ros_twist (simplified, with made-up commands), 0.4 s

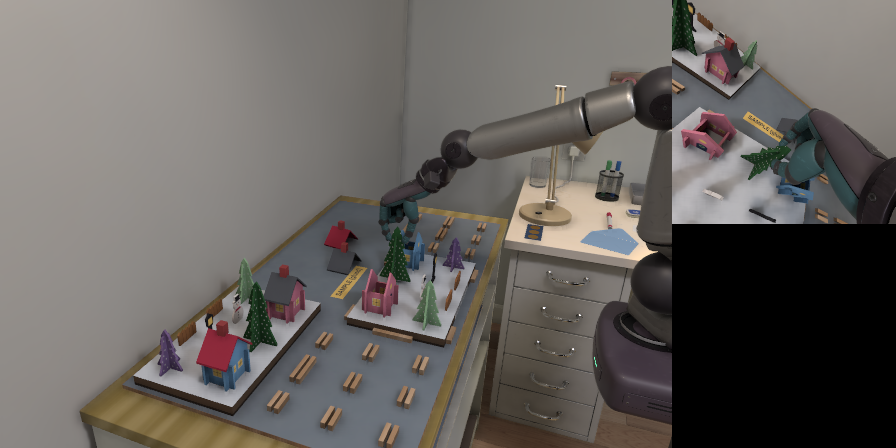R 580 9 145, 3 0 -100, 100 -1 3, 13, tips 15 26 125, 15 62 126, 7 45 63, -10 43 56, -22 42 51. Base. Camera 282 1044 631, 36 -85 -39, -92 -39 0

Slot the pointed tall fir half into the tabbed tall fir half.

twist: {linear: {x: 0.001, y: 0.000, z: -0.020}, angular: {x: -0.01, y: 0.02, z: 0.00}}
gripper: {position: 0.000}
thumb: {thumb_x: 0.000, thumb_y: 0.000, thumb_z: 0.000}
index: {index_x: 0.000, index_y: 0.000, index_z: 0.000}
middle: {middle_x: 0.000, middle_y: 0.000, middle_z: 0.000}
ring: {ring_x: 0.000, ring_y: 0.000, ring_z: 0.000}
little: {little_x: 0.000, little_y: 0.000, little_z: 0.000}
cmd_vel: {linear: {x: 0.000, y: 0.000}, angular: {z: 0.000}}
